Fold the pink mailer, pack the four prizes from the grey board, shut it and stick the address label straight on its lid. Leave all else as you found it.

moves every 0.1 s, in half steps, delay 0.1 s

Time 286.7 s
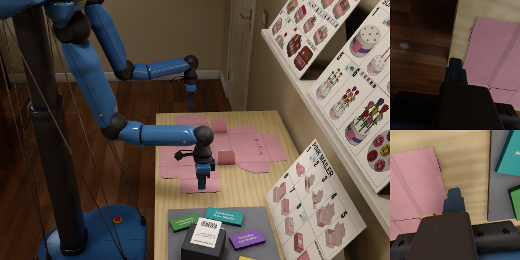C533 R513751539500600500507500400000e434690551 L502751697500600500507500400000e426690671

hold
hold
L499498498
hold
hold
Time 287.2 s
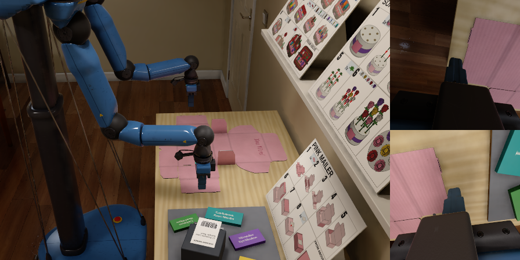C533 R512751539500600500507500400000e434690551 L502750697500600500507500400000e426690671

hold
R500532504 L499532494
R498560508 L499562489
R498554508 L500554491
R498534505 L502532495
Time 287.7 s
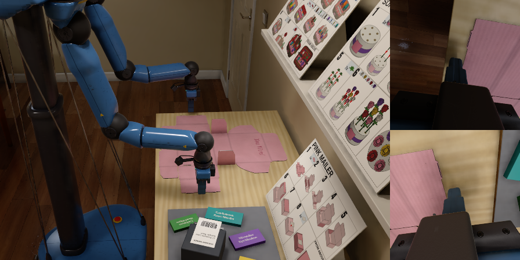C533 R512760540500600500507500400000e434690551 L502760695500600500507500400000e427690671

R499516507 L501516493
R499506510 L499506489
R498504513 L500502487
R497504515 L501502486
R498504513 L501502490
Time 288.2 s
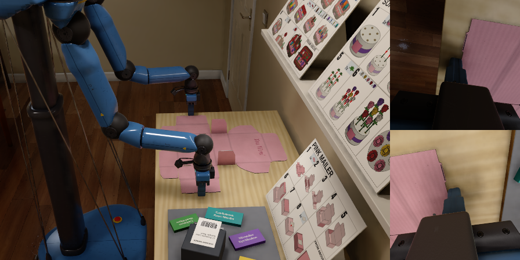C533 R512762542500600499507499400000e434690552 L502762692500600500507500400000e427690670

R499502510
L502500495
R499498510 L502496495
R499490510 L501488493
R499480510 L500480491
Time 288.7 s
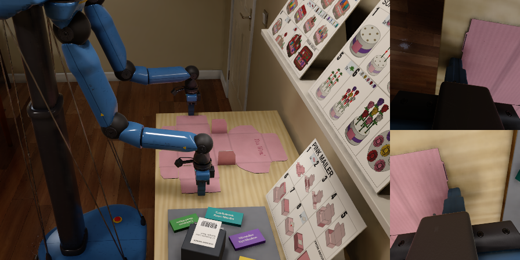C533 R512761542500600499507499400000e434690552 L502760693500600501507501400000e426690670

R499470512 L499472489
R499466514 L500466487
R498462517 L500462484
R498462522 L502462478
R497462529 L503464471
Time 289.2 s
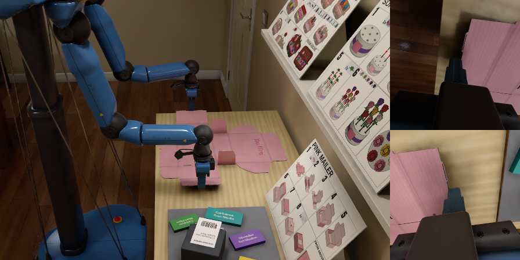C533 R512751545500600499506499400000e433690553 L502751690500600501507501400000e425690669

R497464533 L504466469
R497472533 L503470467
R497478533 L503478467
R498486526 L502486474
R499492514 L501490486
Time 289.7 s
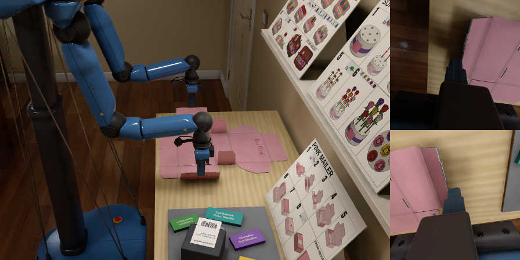C533 R512744552500600499506499400000e432690554 L503743683500600501507501400000e425690667

R495492487 L496492514
R486492462 L481494537
R448498462 L443498533
R410506476 L406506512
R395514499 L397514485
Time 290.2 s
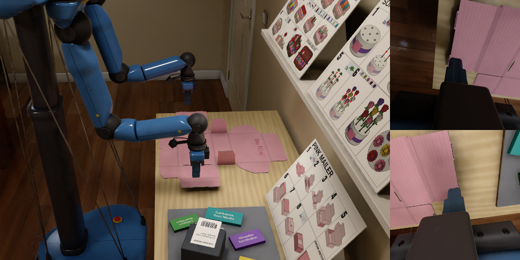C533 R501744546500600500507500400000e422693554 L492743688500600500507500400000e415693666

R402520525 L408520463
R431530558 L437530434
R459536576 L469536417
R484524554 L493524445
R497510520 L501508481
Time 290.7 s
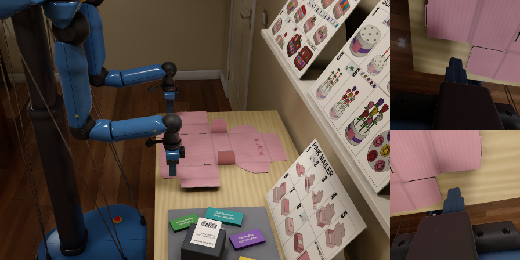C533 R484750559500600499507499400000e404693554 L477750672500600500507500400000e397693662

hold
hold
hold
R500498500
hold
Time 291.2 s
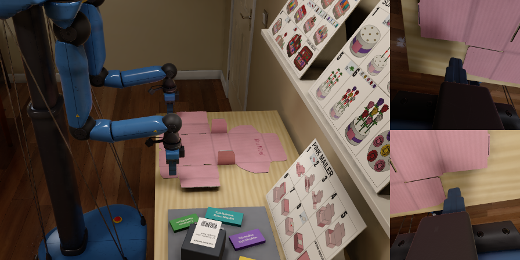C533 R484750559500600500507500400000e405693555 L477750672500600500507500400000e397693662

R503498501
hold
hold
hold
R496532509 L501532493
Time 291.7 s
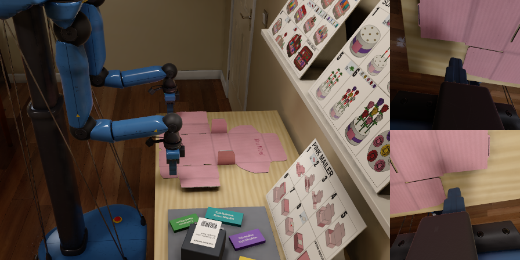C533 R484750559500600500507500400000e405693555 L477750672500600500507500400000e397693662

R496562518 L501562486
R499556514 L501556488
R501532506 L502534495
R501516506 L502516492
R499506510 L501506488
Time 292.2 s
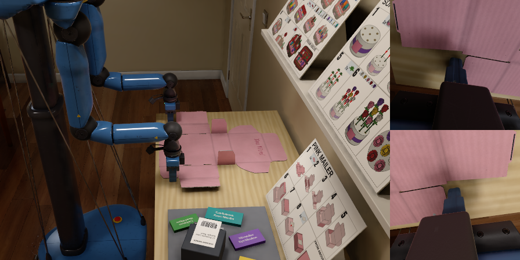C533 R484762562500600500507500400000e405693554 L477762669500600500507500400000e398693662

R499502514 L500502487
R499502514 L500502487
L501502490
R499502510 L501500490
R499500510
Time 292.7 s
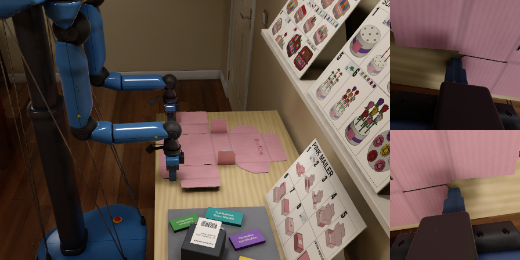C533 R484762564500600498506498400000e405693554 L477762668500600501507501400000e398693662

R499496510 L502496492
R500488509 L502488492
R501478511 L501478490
R500468513 L500468487
R499462514 L500462484
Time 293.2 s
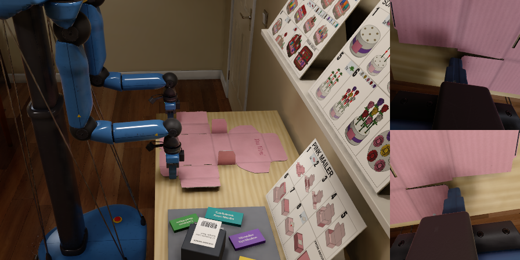C533 R484757565500600498507498400000e405693554 L477757667500600501507501400000e398693662

R498462517 L500462484
R498468517 L500468484
R500488496 L500488504
R502512474 L498512526
R503540471 L497542529
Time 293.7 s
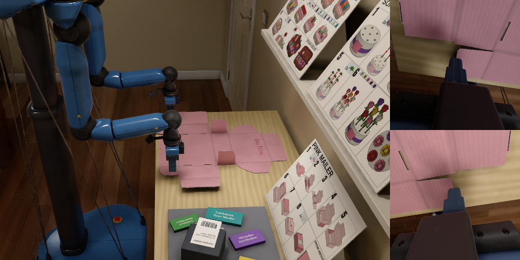C533 R484753564500600500507500400000e405693554 L477752668500600500507500400000e397693662

R501558481 L499558519
R499542498 L499540503
R499512510 L501512490
R499494514 L501496486
R499486514 L500486484
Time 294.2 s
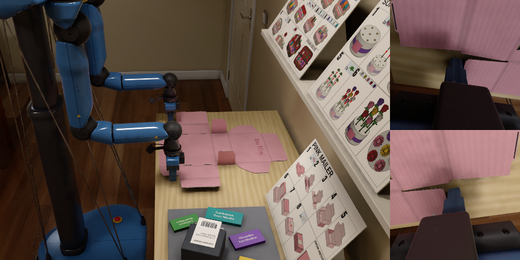C533 R484760564500600500507500400000e405693554 L477760668500600500507500400000e398693662

R498472517 L499470482
R499460523 L499458478
R497456533 L502456470
R497458540 L502460461
R498464547504500500500 L502466453496500500500
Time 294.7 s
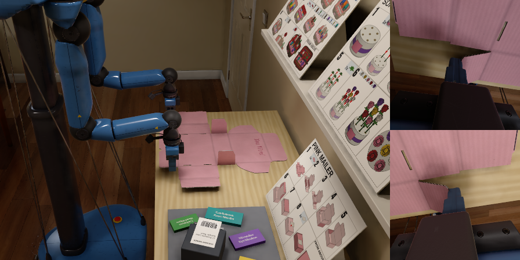C533 R483750570500600499507499400000e405693554 L478749662500600501507501400000e398693662

R498474551507500501500 L502474449494500501500
R498486551509500500500 L505486450491500500500
R498494547509500500500 L505492454491500500500
R496502543510500501500 L504500457491500500500
R496508543510500501500 L501508456490500499500
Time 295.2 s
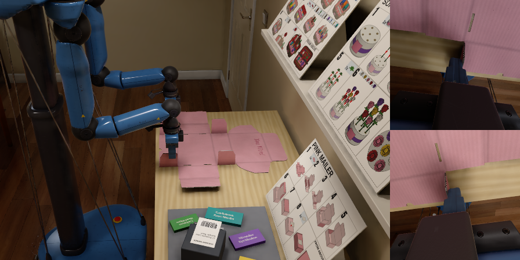C533 R483746583500600506507506400000e407694554 L479746649500600494507494400000e400694663

R497516545510500501500 L501518456490500499500
R497524545512500501500 L501526456488500499500
R497530540512500501500 L503530460488500499500
R498534535512500501500 L503534464488500499500
R499538528512500501500 L501538472488500499500
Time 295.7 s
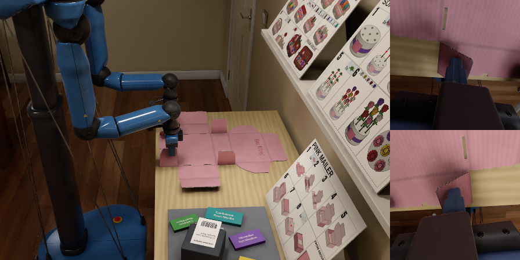C533 R482753594499599516507516401000e408694555 L479753638501599484507484401000e400694663

R499538519509500500500 L501536481490500499500
R499530510504500500500 L501528488
R498518505503500501500 L500520496497500499500
L500506500
R499494498 L499494503
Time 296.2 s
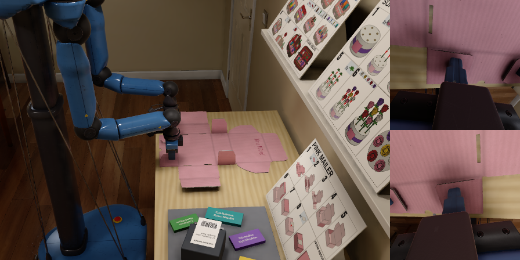C533 R482759597499598520507520402000e409693555 L479759635502598480506479402000e401693663

R501474490496500500500 L499476512505500502500
R502456478490500499500 L499456523510500501500
R502450462486500499500 L498450538514500501500
R501456447484500500500 L496456552516500500500
R504472436484500500500 L495470562516500500500
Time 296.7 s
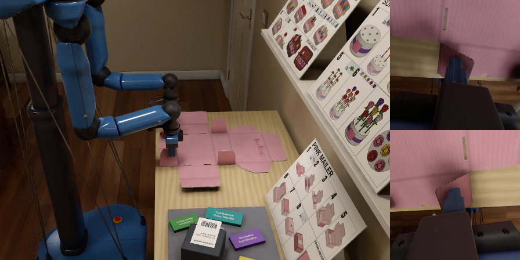C533 R482749589499599511507511401000e408694554 L479749643501599489507489401000e400694663

R504480432484500500500 L495478566516500500500
R499450444486500499500 L492452557514500501500
R494422460488500499500 L490422540511500503500
R493442479 L493442520507500501500
L497480506
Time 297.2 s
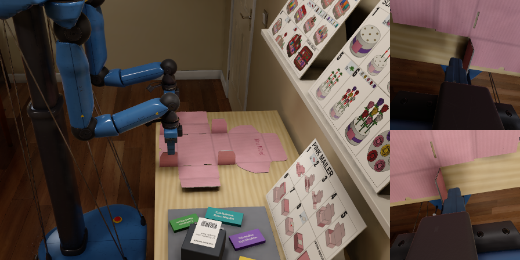C533 R482736576500600501507501400000e406693554 L477736656500600500507500400000e399693663

hold
hold
hold
hold
R500500500
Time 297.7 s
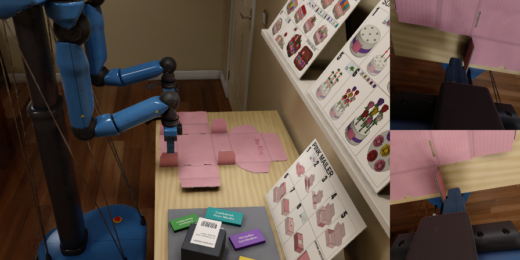C533 R482736576500600500507500400000e407693554 L477736656500600500507500400000e399693663

hold
hold
R517500532500464500540 L498500492500534500540
R533498566500428500540 L493500483500568500540
R540498578500416500540 L491500480500580500540
R539498577500414500540 L492500481500580500540
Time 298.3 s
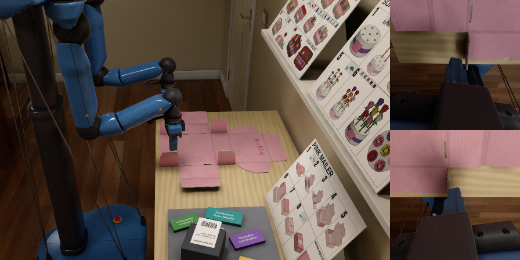C533 R486736585500600500541500409010e415693558 L476736653500600500474500403000e398693663

R538500575500414500540 L491498482500578500540
R537504573502414499540 L490498481500578500540
R536520567502416499540 L489500479500580500540
R534540559500416500533 L490500478500580500537
R533556548500422500500 L491500480500580500500
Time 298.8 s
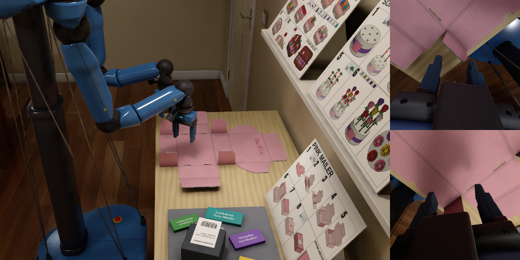C533 R497739605500600500595500468082e429690567 L473736648500600500414501449059e396693663

R531564540502434499500 L492500481500580500500
R530568538502462499500 L491500482500580500500
R528566535502488499500 L490498481500580500500
R518554520 L491498480501578502500
R505540504 L492502481501574502500
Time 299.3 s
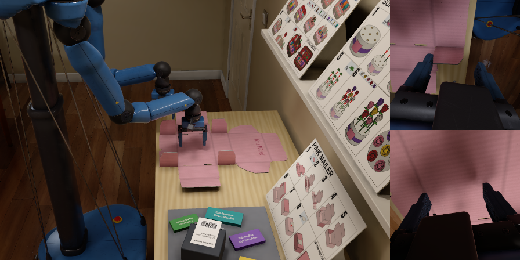C533 R505758616499600500600501508094e439686574 L471736642500600501404500530075e395693664

R499530498 L494516489498546501500
R499522498 L497532495
R497522499500500500500 L500540500
R497530499 L503540501
L505540502500500500500
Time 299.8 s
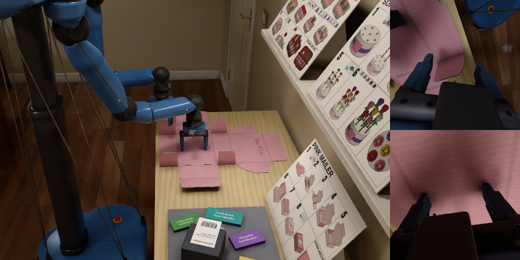C533 R505761616500600500600500507094e440685575 L469742640500600500412500548075e394693664

L508540502
R496530497 L517528502500498500500
L527514504500496500500
L532502505500496500500
L532492505500494500500
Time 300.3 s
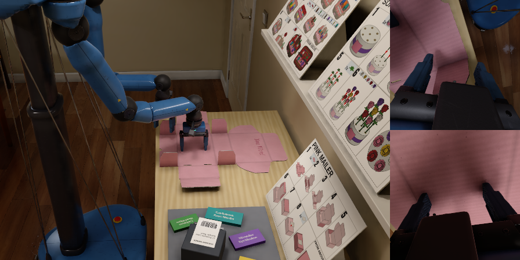C533 R505761616500600500600500507094e440686575 L473750641500600500412500547075e398693663

L531484506500488500500
L533478507500484500500
L539476509499480498500
L547474511499474498500
L553476515499470498500
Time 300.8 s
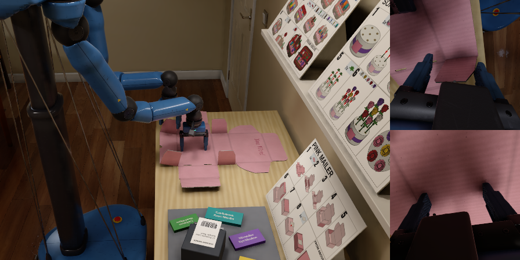C533 R505761616500600500600500507094e440686575 L480744642499600500406499533075e405693662

L558480514499470498500
L560486515499470498500
L562494514501470497500
L558502514502470499500
L552508513500472500500
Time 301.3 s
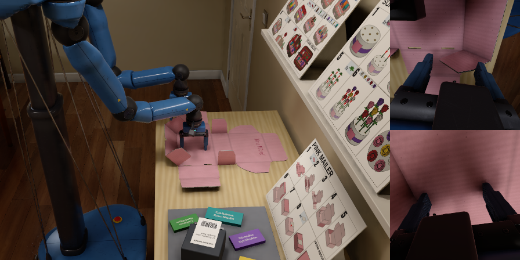C533 R505761616500600500600500507094e440685575 L493739646499600500400499505075e418692660

L549512510499482498500
R496524497500500500460 L543516509501492497500
R495494496500500500460 L537518505501496497500
R491456491500500500460 L529518503
R494422492 L514516501499500498500
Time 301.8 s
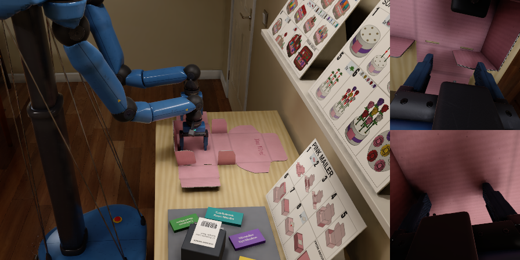C533 R505759616500600500600500507093e437687573 L504741648499600500400499493075e426690659

R490412490500500500460
R483414489498500501473 L496508500
R473424487
R450454484
R432486480
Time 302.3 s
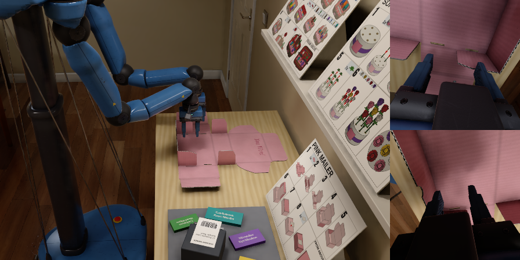C533 R499737613501600500600499508046e431690569 L505742648500600500400500493074e427690659

R435520480
R452544487501502502470
R474544494
R492532498500500500469
R503518501
